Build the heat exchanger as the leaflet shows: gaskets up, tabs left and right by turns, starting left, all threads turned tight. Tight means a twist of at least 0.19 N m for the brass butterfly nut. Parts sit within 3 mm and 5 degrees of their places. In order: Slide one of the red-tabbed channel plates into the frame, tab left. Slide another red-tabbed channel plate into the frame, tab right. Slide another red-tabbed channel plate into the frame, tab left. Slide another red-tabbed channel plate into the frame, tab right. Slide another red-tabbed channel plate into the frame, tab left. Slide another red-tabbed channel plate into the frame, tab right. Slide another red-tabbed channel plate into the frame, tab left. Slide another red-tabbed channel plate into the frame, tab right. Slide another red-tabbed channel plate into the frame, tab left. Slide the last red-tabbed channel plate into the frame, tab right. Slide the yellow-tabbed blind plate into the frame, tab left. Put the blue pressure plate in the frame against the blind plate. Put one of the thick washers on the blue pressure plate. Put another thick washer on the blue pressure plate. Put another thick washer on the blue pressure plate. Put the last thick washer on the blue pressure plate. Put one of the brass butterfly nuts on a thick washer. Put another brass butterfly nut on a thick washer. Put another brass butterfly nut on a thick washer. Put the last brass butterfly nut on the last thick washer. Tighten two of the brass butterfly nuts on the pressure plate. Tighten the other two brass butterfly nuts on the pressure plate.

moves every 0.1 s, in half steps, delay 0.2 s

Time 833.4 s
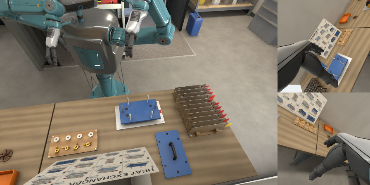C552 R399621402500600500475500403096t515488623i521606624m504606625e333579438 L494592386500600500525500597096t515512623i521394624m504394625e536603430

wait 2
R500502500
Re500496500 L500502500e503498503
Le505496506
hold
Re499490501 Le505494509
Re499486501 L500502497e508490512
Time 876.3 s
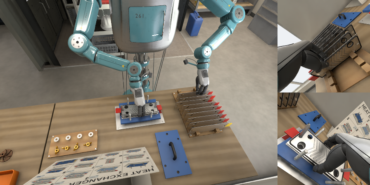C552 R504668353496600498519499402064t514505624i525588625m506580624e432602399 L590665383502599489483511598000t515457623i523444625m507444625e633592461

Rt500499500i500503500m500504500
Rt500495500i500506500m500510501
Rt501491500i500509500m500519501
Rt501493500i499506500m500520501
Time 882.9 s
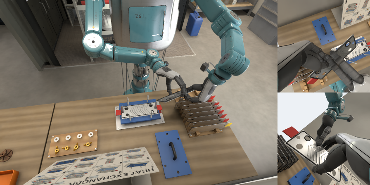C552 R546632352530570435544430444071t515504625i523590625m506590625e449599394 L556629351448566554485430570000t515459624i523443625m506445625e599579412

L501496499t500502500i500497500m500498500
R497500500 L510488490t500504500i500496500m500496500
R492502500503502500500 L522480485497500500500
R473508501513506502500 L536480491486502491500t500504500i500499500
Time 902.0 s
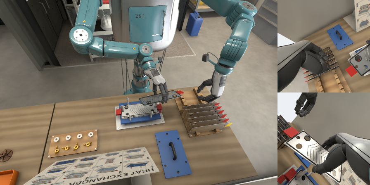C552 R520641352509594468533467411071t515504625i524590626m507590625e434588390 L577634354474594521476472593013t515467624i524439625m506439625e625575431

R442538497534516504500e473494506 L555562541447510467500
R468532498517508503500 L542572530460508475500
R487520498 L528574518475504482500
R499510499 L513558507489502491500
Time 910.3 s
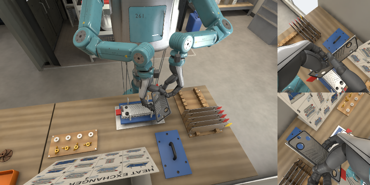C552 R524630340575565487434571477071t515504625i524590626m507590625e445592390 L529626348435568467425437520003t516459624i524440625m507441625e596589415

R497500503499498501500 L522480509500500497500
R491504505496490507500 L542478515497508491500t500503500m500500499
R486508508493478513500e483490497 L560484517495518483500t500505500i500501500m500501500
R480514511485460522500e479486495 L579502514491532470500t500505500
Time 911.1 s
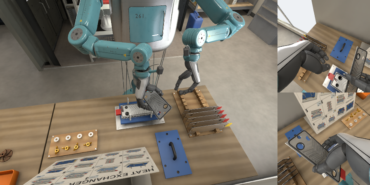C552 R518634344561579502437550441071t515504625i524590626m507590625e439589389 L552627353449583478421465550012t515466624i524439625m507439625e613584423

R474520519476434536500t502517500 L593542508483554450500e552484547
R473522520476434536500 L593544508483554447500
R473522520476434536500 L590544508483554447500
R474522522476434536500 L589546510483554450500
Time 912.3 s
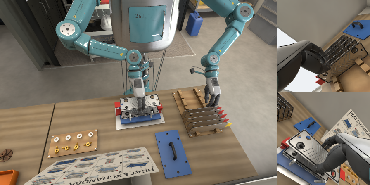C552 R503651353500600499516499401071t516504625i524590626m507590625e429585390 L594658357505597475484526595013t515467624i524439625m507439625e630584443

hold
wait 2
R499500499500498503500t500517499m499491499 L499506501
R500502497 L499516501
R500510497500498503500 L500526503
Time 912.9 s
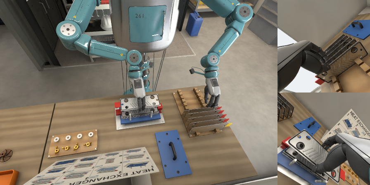C552 R503651353499600499517499401071t516504625i524590626m507590625e429585390 L594658357505597474483526595013t515467624i524439625m507439625e630584443

R499520499500498503500 L501530504501500501500
R499530499 L500528506504500502500
R500538500 L498522504508500503500t500497500i500501500
R500544500 L499512499517500503500t500495500i500504500
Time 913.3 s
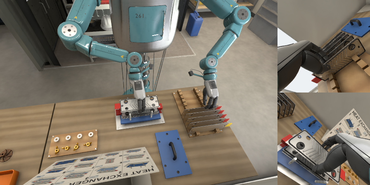C552 R503655352497600499518500402071t516504625i524590626m506590625e430587391 L594664358504597476483524595013t515467624i524439625m507439625e628587443

R500544500 L502504493521500502500t500495500
R500532500t499517500e510510502 L500500494516500502500t500495500i500499500
R499516501 L500498497510500502500t500495500
R500504500 Lt500495500
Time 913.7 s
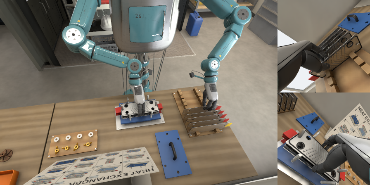C552 R503664353497600499518500402071t516504625i524590626m506590625e432591392 L594665357502599487483513598006t515462625i524441625m507440625e627585439

Lt500498499i499502500m500501500
Lt501493497i499506499m500505499
Lt501487494i498509497m499508497
Lt502484493i499509497m499508496
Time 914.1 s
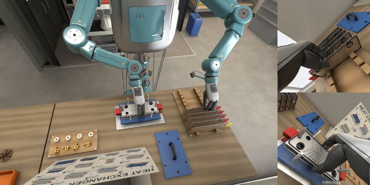C552 R503664352498600499518500402071t515504625i524590626m506590625e432591392 L594665357502599490483511598001t515458624i524441625m507441625e627584438

hold
Rt500513500i500494500m500493500 L500498500
Rt500504500i500498500m500498500 L500490500503500500500m500507497
Rt500499500i500501500m500501500 L500478500507500502500
R500496500t500499500i500501500m500501500 L501456499511500503500e509460489
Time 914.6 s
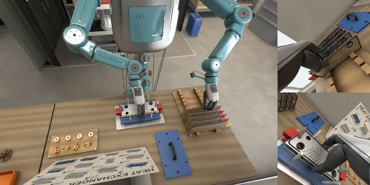C552 R503664352498600499518500402071t515504625i524590626m506591625e432591392 L594665357502599490483510598000t516456623i524443625m506443624e627584438

R501488501t500499500i500502500m500502500 L499432499514500503500
R500460503t500498500i500502500m500502500 L494410497514500503500
R501430507497498500500t500495500i500505500m500506500 L485400495515498508500
R508404523489494500500t500495500 L459410489525494518500
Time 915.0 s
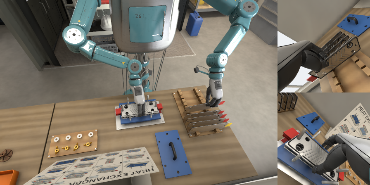C552 R503661353498600499518500402076t515502625i524593626m506593625e431589392 L594652357500600499482501598000t516456623i524443625m507443624e629574437

R516394543482490498500t500496500i500503500e482460490 L431430485539490529500
R522392561473486495500e486466491 L407450480550486538500
R529400574466482493500e499480493 L395462476557484543500
R545420562461480493500e521494491 L392470478558484544500
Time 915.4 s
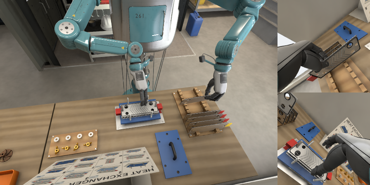C552 R506642359499599489523489403086t515496625i524597626m506598625e428583390 L583637355484597519479478595000t516456623i524443625m507443624e627568431

R564440539458478493500e546502487 L400472482553484541500t501486494i498508497
R586466507456476492500e563510488 L425480488539488532500
R601486482456476492500e571514491 L454488492525492521500
R606498469456476492500e574516496 L479496495512496510500
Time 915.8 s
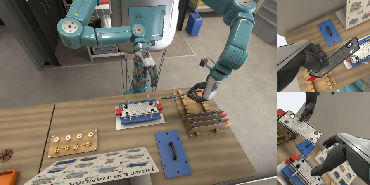C552 R520625368511590457537457418087t515496625i524597626m506598625e436582387 L558629352451571551483435574000t516456623i524443625m507443624e605569413

R599500467458478493500e569516501 L493498498
R574502474468482495500e551512501
R547502483480488497500e532508502
R523502492492494497500
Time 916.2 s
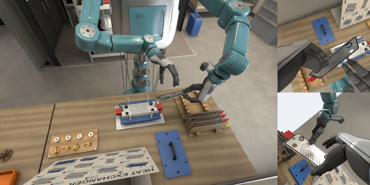C552 R540624361523573436546434440087t515496625i524597626m506598625e450585387 L555628352447565554485430570000t516456623i524443625m507443624e602570411

hold
hold
hold
R502506496499502501500
R503510489500504503500
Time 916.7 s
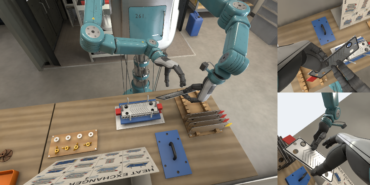C552 R543624360525571434546431444087t515496625i524597626m506598625e451585387 L555628351447566554485430570000t516456623i524443625m507443624e602570411

R508518482500508506500
R509524475500510506500
R509526475500508506500
R508522479
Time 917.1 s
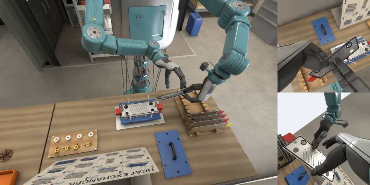C552 R544627357521571433546432442087t515496625i524597626m506598625e455587388 L555628351447566554485430570000t516456623i524443625m507443624e602570411

R506516486
R503510492 Lt500487495i498509497m499506498
hold
hold
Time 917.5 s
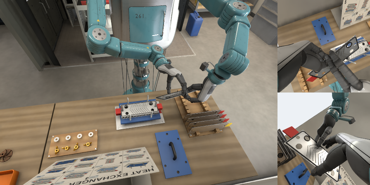C552 R545631353517571432545433441087t515496625i524597626m506598625e457589389 L555628351447566554485430570000t516456623i524443625m507443624e602570411

hold
R499500499t500505500i500495500m500494500
Rt500510500i500489500m500489500
Rt500511500i500489500m500489500
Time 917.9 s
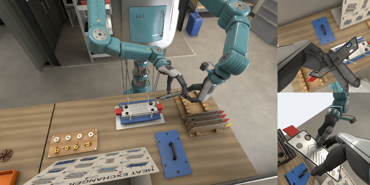C552 R546632353518571432546433441086t515496625i524597626m506598625e457589389 L555628351447566554485430570000t515457623i523443625m506444624e602570411

Rt500502500i499500500m500499500
Rt500508501i499499501m500498500
Rt500516501i499495501m500495500
Rt501517500i500492500m500492499
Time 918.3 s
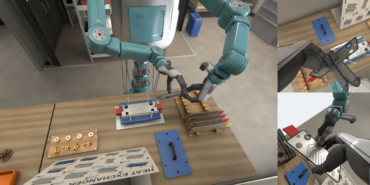C552 R546632353518571432546433441074t515502625i524591626m506591625e457589389 L555628352447566554485430570000t515457624i523443625m506444624e602570411

Rt501517500i500491500m500491499
hold
Rm500491499
hold
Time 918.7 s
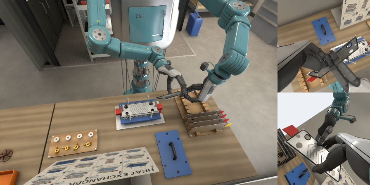C552 R545632353518571432546433441071t515504625i524590626m507590625e457589389 L555628351447566554485430570000t515457624i523443625m506444624e602570411

Rt500508500i500496500m500495500
Rt500501500i500501500m500500501
Rt500499500m500501500
Rt500499500i500502500m500502500
Rt500498500i500502500m500502499
Rt500498500i500503500m500503500
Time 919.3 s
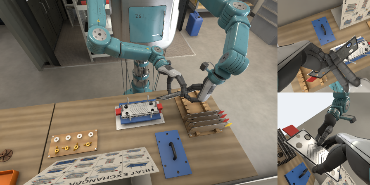C552 R545632353518571432546433441075t515502625i524592626m507592625e457589389 L556628351447566554485430570000t515457624i523443625m506444624e602570411

Rt500497500i500503500m500503500
Rt500497500i500503500m500504500
Rt500497500i500503500
Rm500502500
Rt500498500
hold
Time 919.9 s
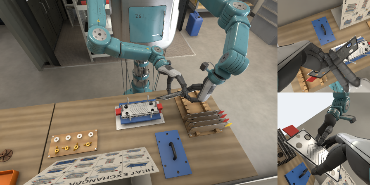C552 R545632353518571432546433441087t515496625i524598626m507597625e457589389 L555628351447566554485430570000t515457624i523443625m506444624e602570411

hold
R501500501496500498500e506498500
R501500504493500496500t500501500i500498500m500497500
Rt500507500i500493500m500491500
Rt500510500i500489500m500489500
Rt500509499i500491499m500495500
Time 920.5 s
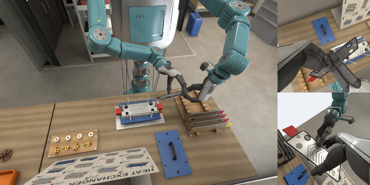C552 R546632353519569430544431443084t515497625i524596626m507596625e458589389 L556628351447566554485430570000t515457624i523443625m506444624e602570411

Rt500498500i500502500m499500500
Rt500505501i499500501m500497500
Rt501513501i499495501m500493500
Rt501519500i499491500m500490499
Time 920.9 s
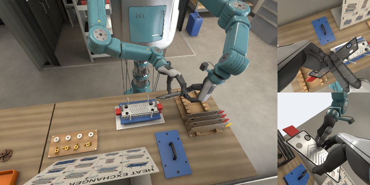C552 R546632353519569430544430443075t515501625i524591626m506590625e458589390 L555628351447566554485430570000t515457624i523443625m506444624e602570411

hold
Ri500492500m500490499
Lt500486494m500504498
Rt500517500
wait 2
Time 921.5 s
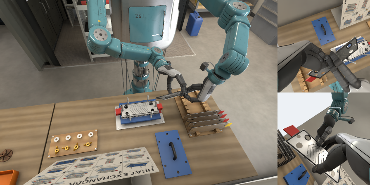C552 R546632353519569430544430443071t515503625i524590626m507589625e458589390 L555628351447566554485430570000t515457623i523443625m506444624e602570411

L500502500t500493497i499504498m500502499
Lt500501500i500501500m500501500
Li500499500m500499500
L500498500t500501500i500498500m500498500
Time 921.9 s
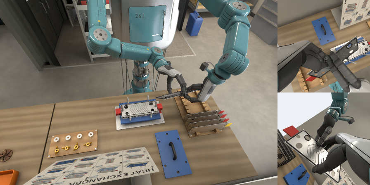C552 R546632353519569430544431443071t515503625i524590626m507589625e458589390 L555629351447566554485430570000t515457623i523443625m507443624e602570411

Lt500501500i500498500m500497500
L503496497t500502500i500497500m500497500
R499500499 L510488490t500503500
R493502498501500499500 L520480484497500497500t500505500m499500500
